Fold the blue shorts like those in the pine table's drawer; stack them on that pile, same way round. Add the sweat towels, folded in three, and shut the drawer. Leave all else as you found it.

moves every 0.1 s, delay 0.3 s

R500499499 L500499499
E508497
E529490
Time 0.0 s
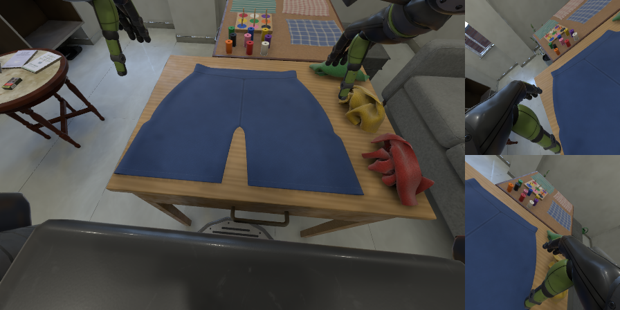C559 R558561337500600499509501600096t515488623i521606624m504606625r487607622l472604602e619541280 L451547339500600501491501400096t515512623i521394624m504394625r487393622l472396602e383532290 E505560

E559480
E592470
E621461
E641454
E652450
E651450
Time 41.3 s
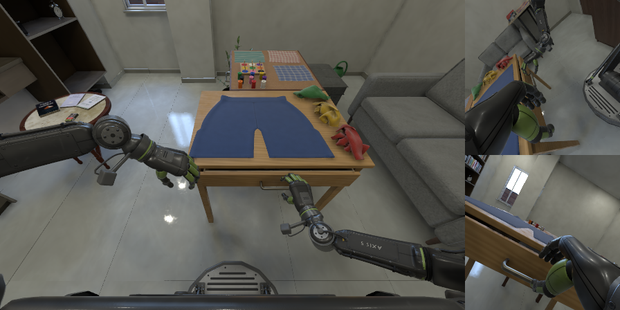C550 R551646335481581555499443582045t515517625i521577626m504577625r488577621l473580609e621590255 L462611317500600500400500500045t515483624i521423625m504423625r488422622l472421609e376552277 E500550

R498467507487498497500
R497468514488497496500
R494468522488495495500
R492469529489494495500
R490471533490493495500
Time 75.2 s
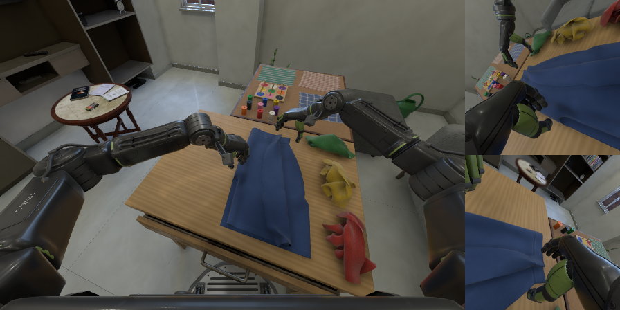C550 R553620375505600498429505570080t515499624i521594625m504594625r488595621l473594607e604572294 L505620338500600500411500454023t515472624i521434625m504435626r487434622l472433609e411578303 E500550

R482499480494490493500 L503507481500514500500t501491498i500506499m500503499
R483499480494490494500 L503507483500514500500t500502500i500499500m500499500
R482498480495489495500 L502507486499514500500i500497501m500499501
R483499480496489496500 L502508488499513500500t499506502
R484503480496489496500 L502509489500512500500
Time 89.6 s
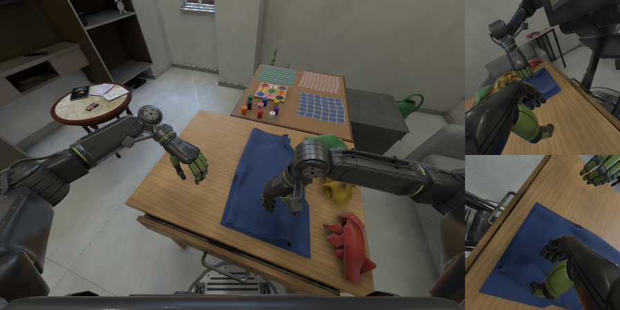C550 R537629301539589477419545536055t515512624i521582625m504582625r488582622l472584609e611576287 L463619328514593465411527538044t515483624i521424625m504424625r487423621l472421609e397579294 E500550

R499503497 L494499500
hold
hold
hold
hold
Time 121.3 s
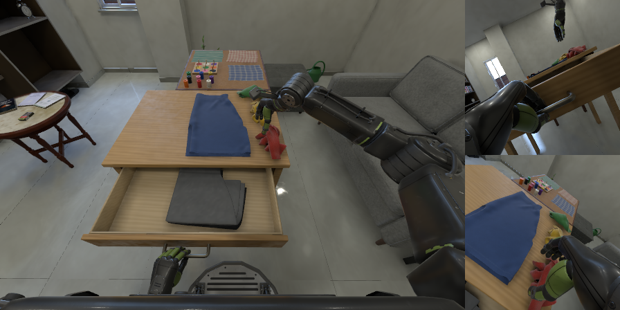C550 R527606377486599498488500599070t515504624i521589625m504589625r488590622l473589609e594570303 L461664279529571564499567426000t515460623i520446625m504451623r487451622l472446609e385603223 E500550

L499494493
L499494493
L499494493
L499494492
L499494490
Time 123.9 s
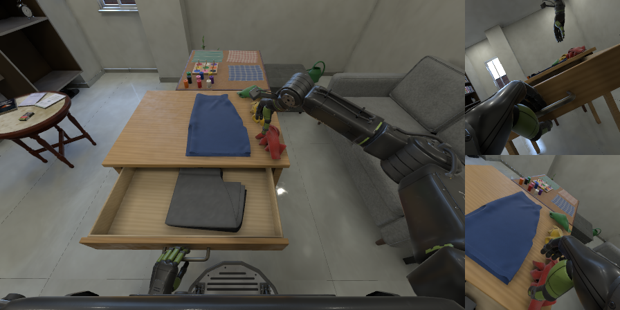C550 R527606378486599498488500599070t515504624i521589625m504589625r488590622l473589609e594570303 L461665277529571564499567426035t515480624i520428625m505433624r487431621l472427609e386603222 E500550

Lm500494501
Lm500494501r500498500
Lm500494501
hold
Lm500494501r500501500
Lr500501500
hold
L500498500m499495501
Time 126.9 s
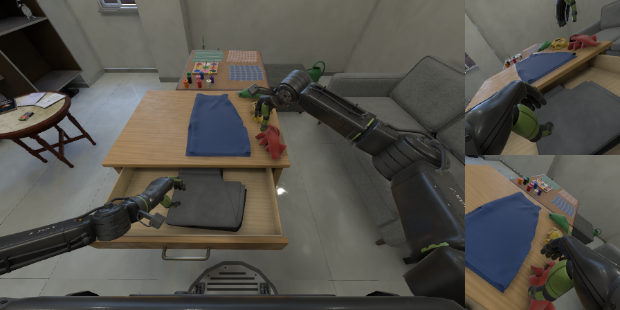C550 R526608384487599498488500599070t515504624i521589625m504589625r488590622l473589609e589569306 L455634324530593521483526405037t515479624i521428625m504427625r487427621l472425609e373578255 E500550

R498503507 L508488537495500503500
R498502507 L508489537496500503500
R498502507 L508490537496499503500
R499502506 L509490538497499502500e521498533
R498503505 L509490538497499502500
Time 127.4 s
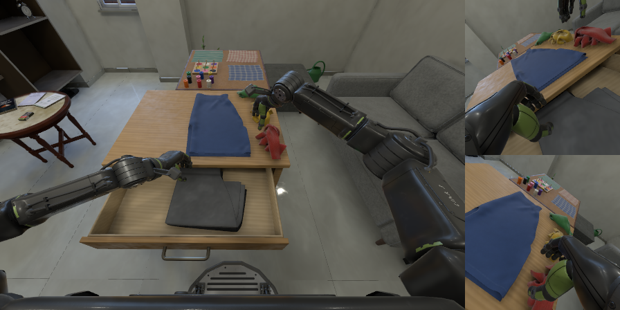C550 R525610388487599498488500599070t515504624i521589625m504589625r488590622l473589609e585570307 L459628344523597509481513403037t515479624i521428625m504427625r487427621l472425609e381581273 E500550

R498503506 L509490537497499503500
R498503506 L510491537498499503500
R498503506 L510492538498499502500
R498503506 L510492537498499502500
R498503505 L510491537499499502500
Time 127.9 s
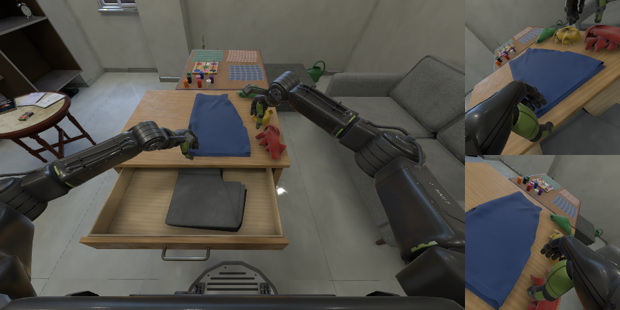C550 R523612392487599498488500599070t515504624i521589625m504589625r488590622l473589609e581570308 L464624364518598502482505402037t515479624i521428625m504427625r487427621l472425609e394580290 E500550

R497502505 L511491537499499502500
R498503506 L511492537e534489524
R498503505 L511493534500499501500
R498502504500499501500 L509494529501498501500
R498501502 L507495521
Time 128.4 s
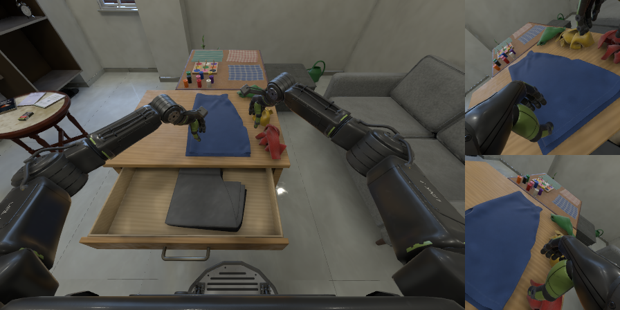C550 R522614395487599498488500599070t515504624i521589625m504589625r488590622l473589609e577571310 L469620385515599498483500401037t515479624i521428625m504427625r487427621l472425609e410576303 E500550

R499501501 L505496515501499501500
R499500500 L503497508
hold
hold
hold
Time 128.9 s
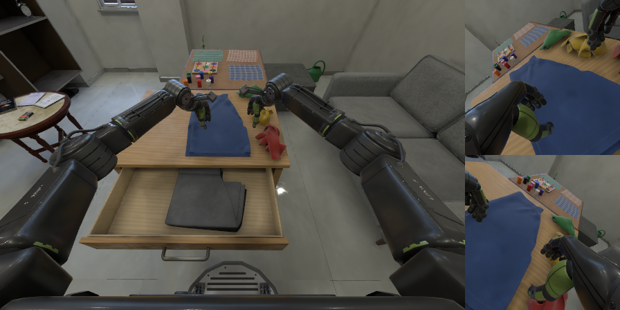C550 R521616397486599498487500599070t515504624i521589625m504589625r488590622l473589609e574571310 L473618397513599497485500401037t515479624i521428625m504427625r487427621l472425609e422572309 E500550

hold
hold
L500499498
L499499497
hold
hold
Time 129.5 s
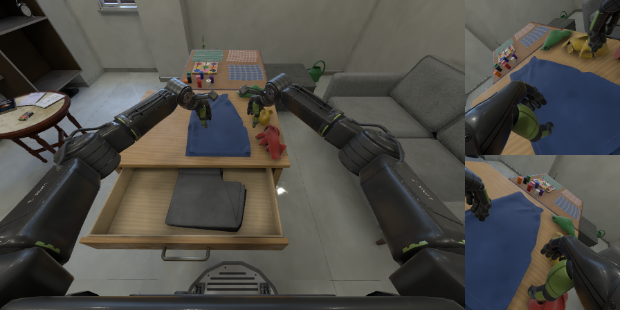C550 R521616398486599498487500599070t515504624i521589625m504589625r488590622l473589609e574571310 L473618398513599498485500401037t515479624i521428625m504427625r487427621l472425609e422573309 E500550

hold
B503502500
B511508499
B524517498
B535525497
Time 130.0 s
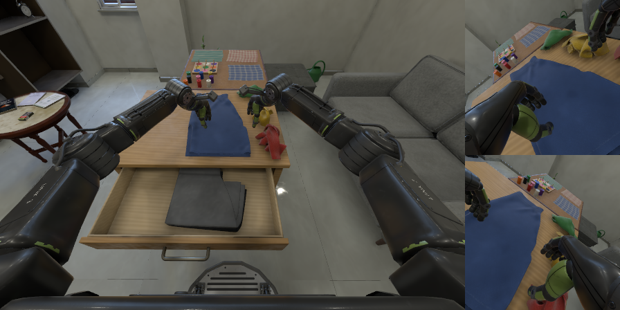C550 R521616398486599498487500599070t515504624i521589625m504589625r488590622l473589609e574571311 L473618398513599498485500401037t515479624i521428625m504427625r487427621l472425609e421573309 E500550

B540529497
B540529497
B534524498
B523516498
B510507499
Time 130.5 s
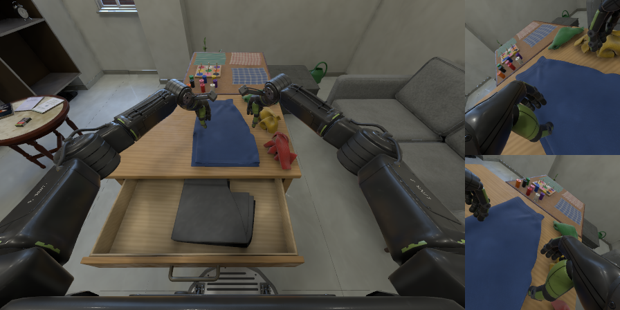C550 R521617397486599497487501599070t515504624i521589625m504589625r488590622l473589609e576571307 L473619397514599497485500401037t515479624i521428625m504427625r487427621l472425609e424573306 E500550

hold
hold
hold
hold
L499502502
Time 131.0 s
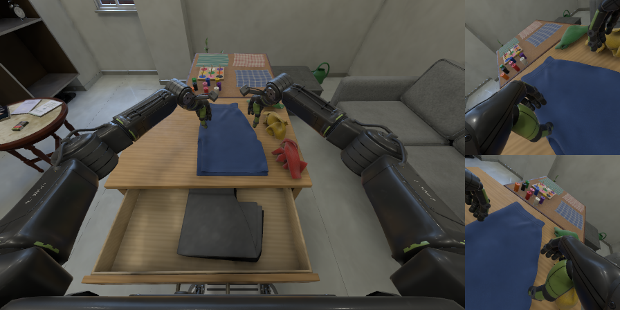C550 R521616397486599498487500599070t515504624i521589625m504589625r488590622l473589609e575571310 L473618397513599498485500401037t515479624i521428625m504427625r487427621l472425609e421573309 E500550

hold
hold
hold
hold
R499503499 L500503499t500506500i500493500m500493500r500493500l500494500
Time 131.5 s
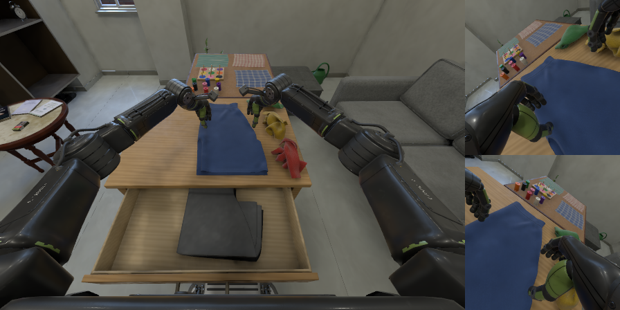C550 R521616397486599498487500599070t515504624i521589625m504589625r488590622l473589609e574571310 L473618397513599498485500401037t515479624i521428625m504427625r487427621l472425609e422573309 E500550

R498509499 L500507500t500517500i500483500m500483500r500485501l500486500
R498515498 L499511500r500485500
R497518498 L499514499t500510500r500490500
R497519498 L500515499l501498500
R497519498 L499515499500499500500l500498499
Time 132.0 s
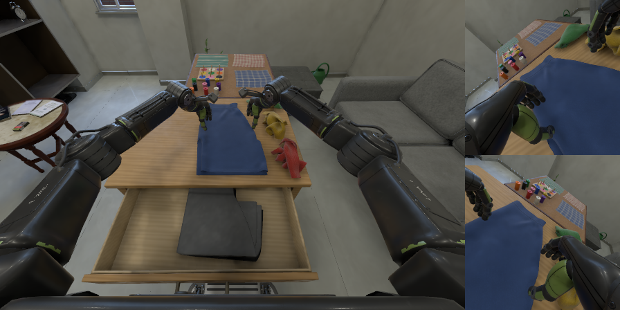C550 R520620397486599498487500599070t515504624i521589625m504589625r488590622l473589609e573573310 L473621398513599498485500401064t515493624i521414625m504413625r487414622l472412609e422574309 E500550

R497519498 L499516500
R496519498500499500500 L499516500
R497518498 L499514499
R497514499 L499512499
R498511499 L499508499
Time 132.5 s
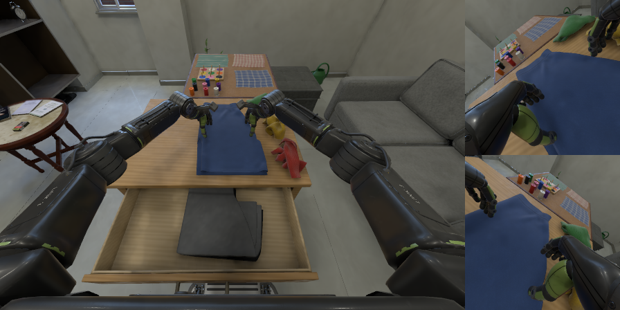C550 R518631397486599497486501599070t515504624i521589625m504589625r488590622l473589609e570578309 L472631398513599498486500401070t515496624i521411625m504411625r487410622l473412609e424578308 E500550

R499507498 L500505499
R500503498
hold
hold
hold
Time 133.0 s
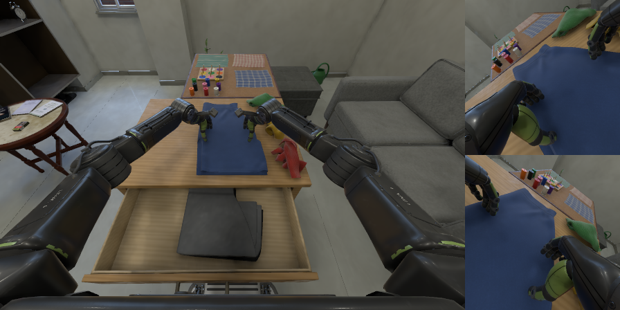C550 R517637397486599498486500599070t515504624i521589625m504589625r488590622l473589609e568580309 L472635398514599498486500401070t515496624i521411625m504411625r487410622l473412610e426580307 E500550

hold
R500498499
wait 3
R500499499 L500500499
R500501499 L500501499
R500503499 L501503498
R500503498 L501503498
R500503498 L500503499
R500503499 L500502499
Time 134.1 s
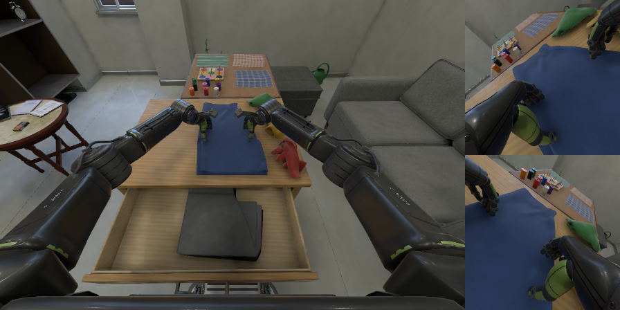C550 R517638397486599498486501599070t515504624i521589625m504589625r488590622l473589609e567581309 L472636398513599498486500401070t515496624i521411625m504411625r487410622l473412610e426580307 E500550

R500504499 L500503499
R500504498 L500503499
R500504498 L500503498
R500503499 L501503498
R501504499 L500503498
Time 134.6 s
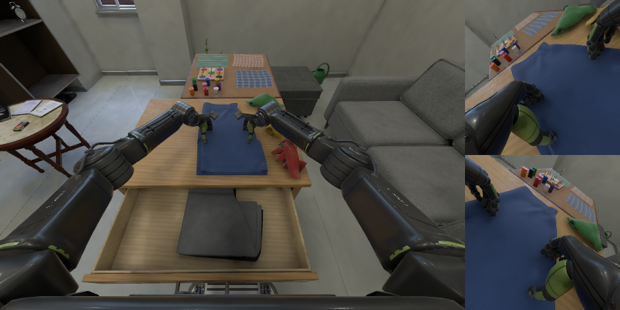C550 R517640397486599498486500599070t515504624i521589625m504589625r488590622l473589609e567582308 L472639399514599498486500401070t515496624i521411625m504411625r487410622l473412610e427581307 E500550

R501505498 L500504499
R501505498 Lm500500501
Lr500500499
L500504498
R500505498t500501501m500501501
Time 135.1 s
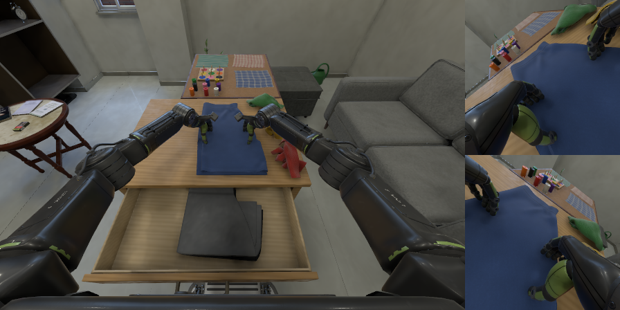C550 R517641398486599499486499599070t515504624i521589625m504589625r488590622l473589609e566582309 L472639399514599499486501401070t515496624i521411625m504411625r487410622l473412610e428582308 E500550

L500505498t499499500
R501505498r499500500 L500505498499500500500
Lr500500501
hold
Lm500499501
hold
Rt500501499
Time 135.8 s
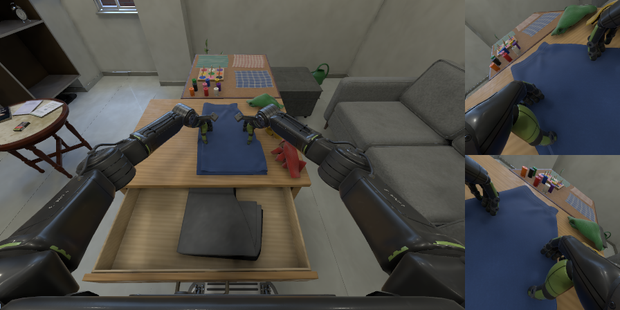C550 R517641398486599499486499599070t515504625i521589625m504589625r487590622l473589609e565582309 L472639400514599499486501401070t515496624i521411625m504411625r487411622l473412610e428582308 E500550

Rt500503500i500494500m500495501r500495500l499494500 Lt500494500i500506500m500505500r500504500l499502500
Rt500504500 Ll499502500
Rt500505500i500495500r500495500l499495500 Lt500494500i500505500r500504500l499501499
Ri500495500m500495500r500495500l500495500 Lt500494500i500505500m500505500r500505500l499498498
Rt500505500i500495500m500495500r500495500l500494500 Li500505500r500505500
Rt500505500i500495500m500500501r500495500l500495500 Lt500494500i500505500m500500501r500505500l499495498
Rt500505500i500495500m500501501r500495500l500495500 Li500505500r500505500l500494499
Rt500505500i500495500r500495500l500495500 Lt500495500i500505500r500505500
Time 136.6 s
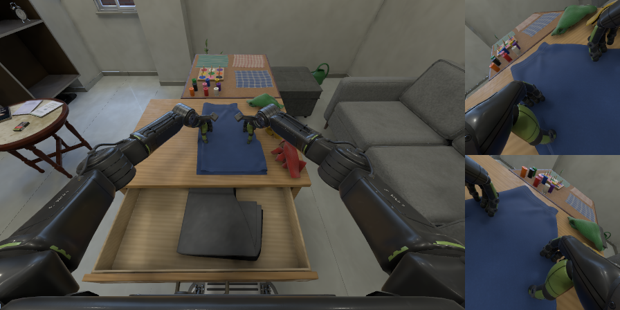C550 R517641398486599499486499599062t515507624i521581625m504586625r487583622l473580609e565582309 L472639400514599499486501401060t515492624i521419625m504415625r487415622l473416610e428582308 E500550

Rt500506500i500495500r500495500l500495500 Lt500495500i500505500r500505500
Ri500495500r500495500l500495500 Lt500495500i500505500r500505500
Rt500506500i500495500r500495500l500495500 Li500505500r500505500
Rt500506500i500495500r500495500l500495500 Lt499500500i500505500r500505500
Ri500495500r500495500l500495500 Li500505500r500506500
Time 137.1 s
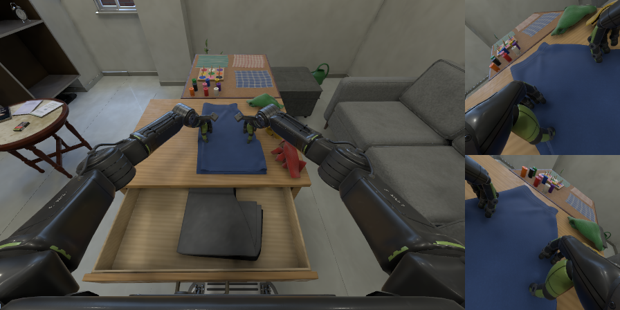C550 R517641398486599499486499599054t515511624i521573625m504586625r487577622l473571609e566582309 L472639400514599499486501401052t515487624i521426625m504414625r487421622l473410609e428582308 E500550

Rt500506500i500495500r500495500l500495500 Lt500501500i500505500r500506500
Rt500501500i500495500r500494500l500495500 Li500505500r500506500
Ri500495500r500494500l500495500 Li500506500r500506499
Ri500495500r500494500l500495500 Li500506500r500507499
Ri500495500r500494500l500495500 Li500506500
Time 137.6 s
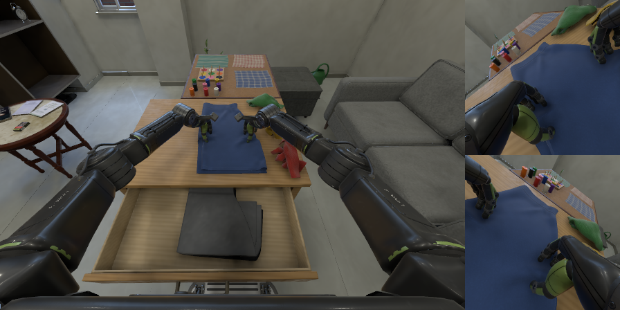C550 R517641398486599499486499599047t516514625i521566625m504586625r487570622l473563609e565582309 L472639400514599499486501401048t515487624i521433626m504415625r488427622l473410609e428582308 E500550

Ri500494500r500494499l500495500 L499506497i500507499r500505500
Ri500494500r501493499l500495500 Li500507499r500505500
Ri500494500r501494500l500495500 L499505497i500506499r500506500
Ri500493499r500495500l500495500 Li500505500r500506499
Ri500492499r500495500l500496500 Li500504500r500502499
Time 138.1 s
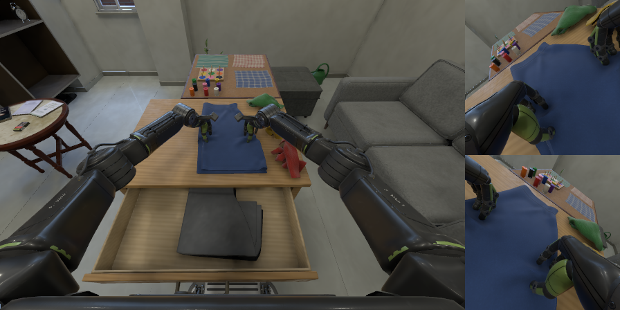C550 R517641398486599499486499599043t516514624i521558626m504586625r487562622l473555609e565582309 L472639400514599499486501401044t515487624i521442626m504415625r488433622l473410609e428582308 E500550

Ri500493499r500494499 Li500505500
R501505497t499505500i500497499m499500500r500499500l499501500 L499506497i500506499
Rt500519497i499493497m500496500r500506499l500515500 Li500506498
Rt502533492i499488494m500491499 Lt500485498i500507497m500504500l500502501
Rt504539487i498483492m500487499r500504500l501509500 Lt502471494i499511494m500508499r500504499l500503501
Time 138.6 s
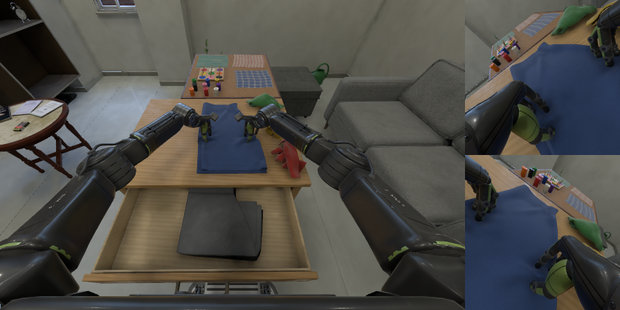C550 R517641398486599499486499599039t516514624i521549625m504586625r487556622l473549609e565582309 L472639400514599499486501401041t515487624i521448626m504415625r488434622l473410609e428582308 E500550

Rt503529489i497485493m500487499r500499501l500501500 L499505497t503461489i498515493m500511499r500505498
Rt503527489m500490499r500497501l500497500 Lt503470490i498513494m500511499l500501500
R501505497t504528488i497482490m500490499r500494500l500494500 L499505497t502473490i497516492m500510499
Rt504529487m500492499r500494500l500494500 L499505497t503473490i497518491m500510499r500502500l500501500
Rt504529487l500495500 Lt503472489m500509499
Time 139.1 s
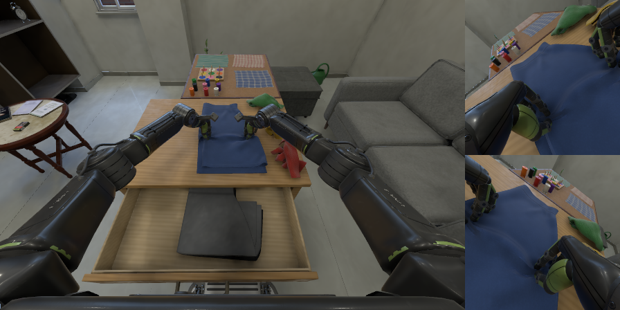C550 R517641398486599499486499599013t515533622i522546624m504576624r487560622l473562609e565582309 L472639400514599499486501401017t516470622i521454624m504422624r488437621l473413610e428582308 E500550

Rr501494498 Lt503471488m500508499
Rt504529487m500497499r501494498l500498500 Lt503470487m500507499r500502500
Rr501495498 L499505498
Rm500497500l500499500
Rt504529487l500499500 Lt503470486r500502500
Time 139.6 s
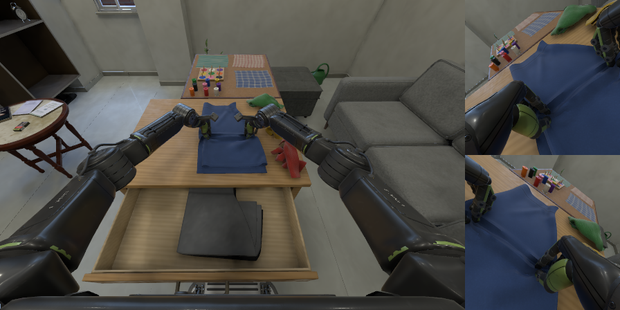C550 R517641398486599498486500599007t515536622i521548625m504567623r488554621l473555609e565582309 L472640399514599499486501401008t516468623i521454624m504435623r488440620l473414610e428582308 E500550

Lm500502500
R501506498l500499500
Rt504529486m500498499l500499500 Lt504470486r500502500
Lm500502499
R501505498 Lt504469486
Lr500502499
Lm500502500
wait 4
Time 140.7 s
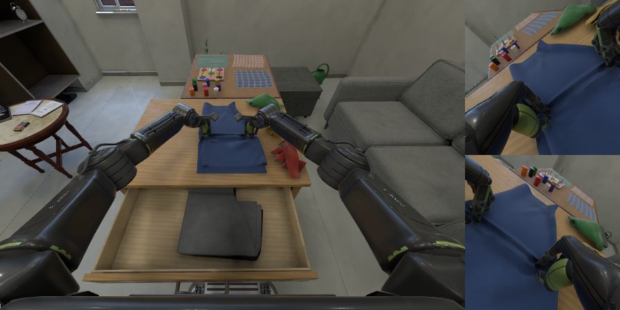C550 R517641398486599498486500599005t515537622i521550625m505564622r488552620l473553610e565582309 L472640399514599498486500401006t516466623i521453625m504438623r488443620l473414610e428582308 E500550

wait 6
R501506499
hold
R501505498m500499500
hold
Rl500499500
hold
hold
R502503498 L499503498
R502500498 L499500498
R501496498 L499496498
R501492498 L499492498
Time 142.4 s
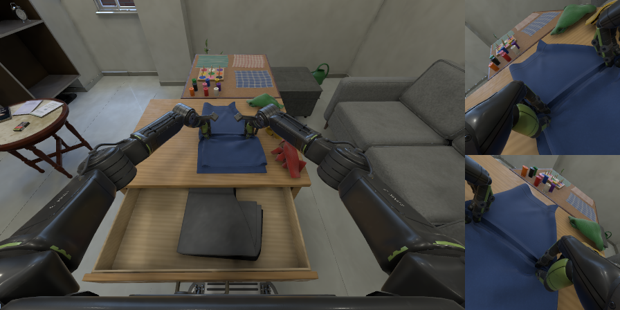C550 R517641398486599498486500599005t515537622i521550625m505564623r488552620l473552610e565582309 L472640399514599498486500401006t516466623i522453625m504438623r488443620l473414610e428582308 E500550

R501488499m500498500 L500488498
R501486499 L500486499m500502499
R501486498 L500486499
R501487498 L499487499m500501500
R500487499 L500488499
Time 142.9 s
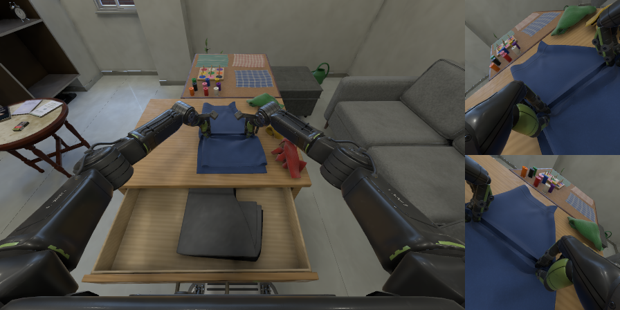C550 R517638397486599498486500599004t515538622i521550625m505564623r488552620l473552610e567581308 L472636398514599498486500401003t514464622i522452625m504439622r488444620l472414610e426581307 E500550

R500487499500500499500 L500488499
R500488498 L500488498t505472487
R501490498 L500489498
R501493499 L501491499
R500494499 L500494499m500501500
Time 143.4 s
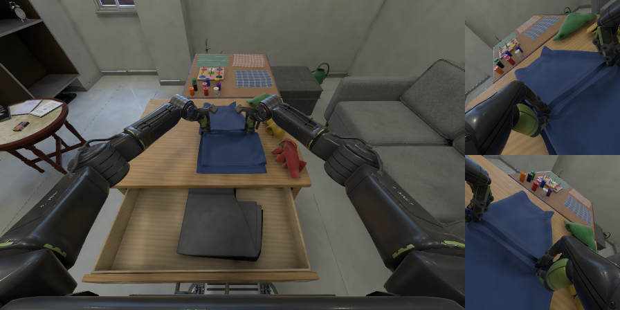C550 R517631397487599498486501599004t515538622i521550625m505563623r488551620l473552610e569578309 L472630398514599498486500401002t514463622i522451625m504440622r488444620l472414610e424578308 E500550

hold
hold
hold
R499499498 L498500499
R497501498 L496501499
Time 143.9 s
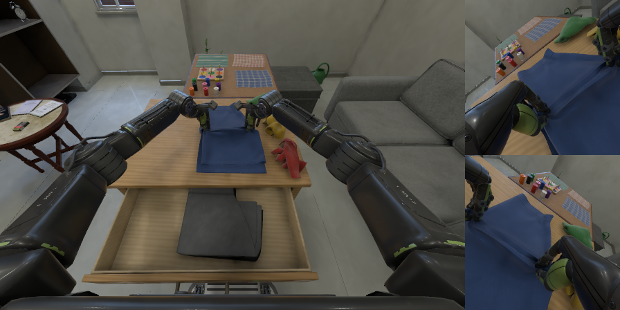C550 R517629397487599497486501599004t515538622i521550625m505563623r488551620l473552610e569578309 L472627398514599498486500401001t513461622i522451625m504440622r488444620l472414610e424577308 E500550

R494503499t504529486 L494502498
R493504499501500500500 L493503498
R492504498l500499500 L492505498
R492504498 L492505499
R493505499 L493504499
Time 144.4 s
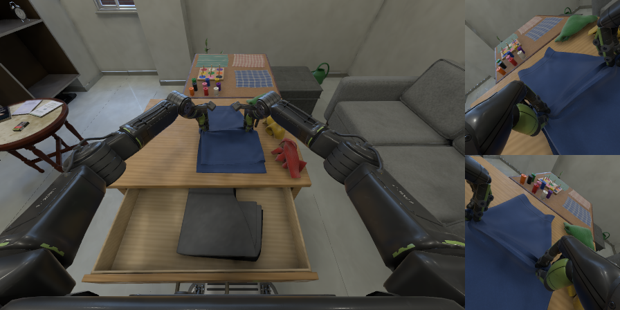C550 R515631397487599498486500599003t515538622i521550626m505563623r488551620l473552610e567578309 L470629398514599498486500401001t513461622i522451625m504440622r488444620l472414610e423578307 E500550

R494506499 L494504499
R493506498 L494505498
R493505498 L494506498
R494505499 L494506498
R495506499 L495506499
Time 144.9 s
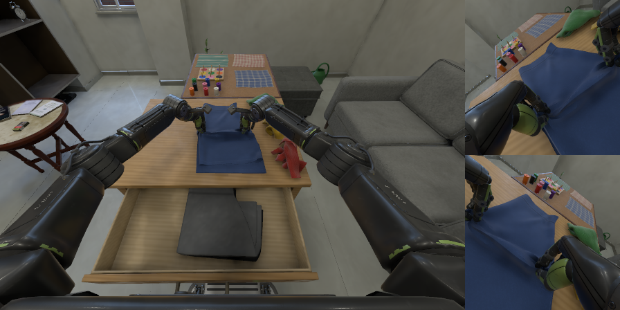C550 R510634397487599498486500599003t515538622i521550626m505563623r488551620l473551610e563579310 L466633398514599498486500401001t513461622i522451625m504440622r488444620l472414610e421580306 E500550

R495506498 L496505499
R496505499 L497504499
R497503499 L497503499t506474487
R498502498 L498502499
Rr500499500
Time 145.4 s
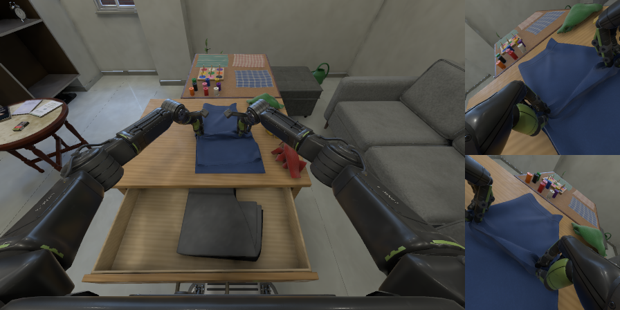C550 R508638397487599498486500599003t515539622i521550626m505563623r488551620l473551610e560581309 L464636398514599498486500401000t513461622i522451625m504440622r488444620l472414610e421581306 E500550

hold
hold
R500499499500500501500t504524488i498481491m500501500r500502500l499503500
Rt502505498i500501499m500508502r499510501l497514502
Rt501481502i500523501m500517503r499527502l498524502 L500499498
Rt500473502i500528500m500517502r500529501l500525500
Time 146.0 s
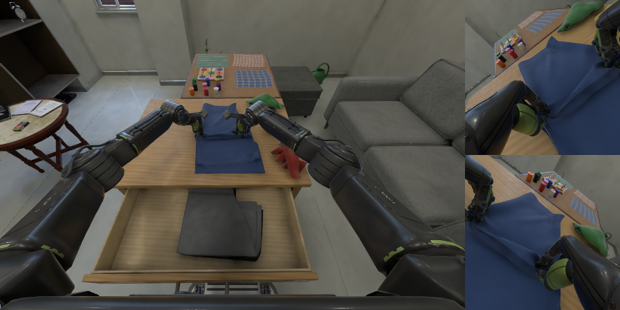C550 R507638397486599498486500599003t515539622i521550626m505563623r488551620l473551609e559581309 L463637399514599498486500401000t512461622i522451625m504440623r488444620l472414610e421581306 E500550

Rt500472502i499524499l501515499
Rt500486500i499517498m500505500l501511498
Rt500496500i500512498r500502500l501506498
Ri500509499m499500500l501504499
hold
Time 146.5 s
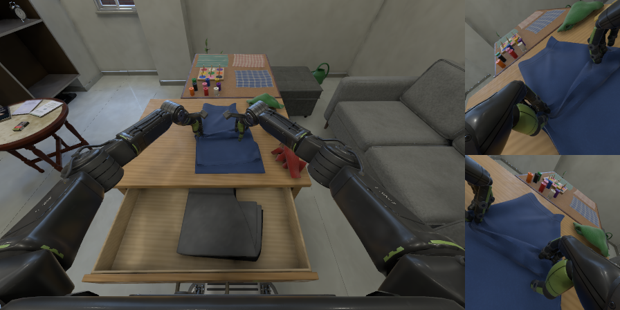C550 R507639397486599498486500599055t515511624i521579625m504583625r488582622l471581610e559581309 L463637398514599498486500401000t512461622i522451625m504440623r488444620l472414610e421582305 E500550

hold
Ri500500501m500499500
Ri500499501
Ri500498501
Ri500498500
Ri500498500
Ri500497500
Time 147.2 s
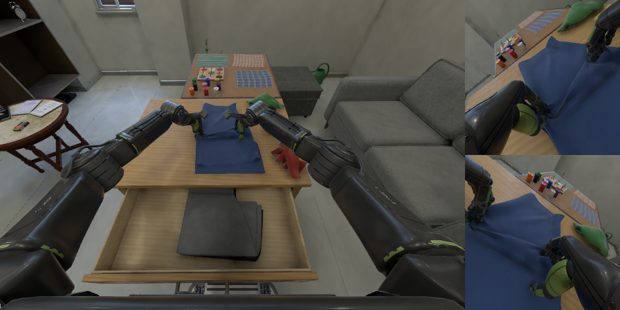C550 R507639397486599498486500599057t515511624i521584625m504582625r488583622l472585609e559581309 L463637398514599498486500401000t512461622i522451625m504440623r488444620l472414610e421582305 E500550

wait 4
R501497498500500499500
R501493498500499498500
R501488499501498498500
R502483499501498497500
R503482499501498496500
R504485499500498496500
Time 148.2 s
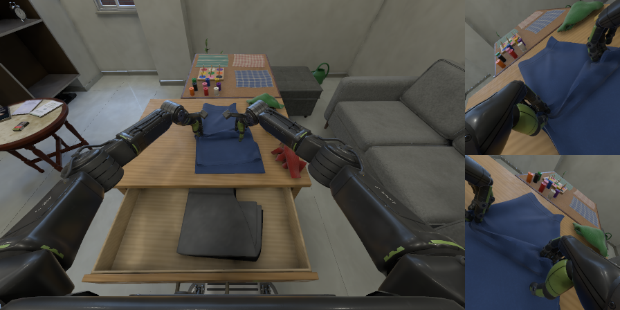C550 R508637397488599498485500599056t515511624i521582625m504582625r488583622l472585609e560580310 L463637398514599498486500401000t512461622i522451625m504440623r488444620l472414610e421582305 E500550

R506488499500498496500
R508489499501498497500e506491502 L500499499
R510490498501497497500e508492502
R513490498500497497500
R515491499500497497500
